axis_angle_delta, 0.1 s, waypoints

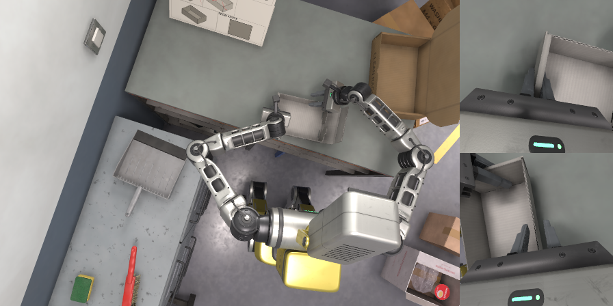R 540 -15 68, 5 53 -85, 100 -9 0, 30. L 493 131 24, 52 -6 -85, -10 -100 1, 10. Base. Camera 197 298 1256, 7 0 -100, 11 -99 1

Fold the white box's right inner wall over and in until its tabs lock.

right position: -1.0 -1.9 4.6; rotation: 0.00 -0.05 -1.00 11.5; gripper: 3.3
left position: 0.2 0.1 -0.3; rotation: 0.11 -0.97 0.23 1.3; gripper: 0.9
base: 0.0 0.0 0.0
